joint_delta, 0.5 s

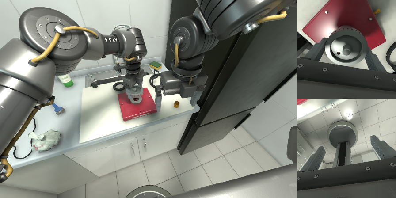R joints 129 26 -92 135 -75 36 -157, 356 -153 272, 0 0 -100, 0 -100 0, 110. L joints 112 -17 -130 56 -60 42 35, 601 -36 130, 0 0 -100, 74 -67 0, 87. Torso joints 747. Base. Head -11 47. Camera 129 -16 563, 67 -13 -73, -20 -98 0

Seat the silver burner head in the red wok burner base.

R501500500500500501500500 L461502520487480459483490
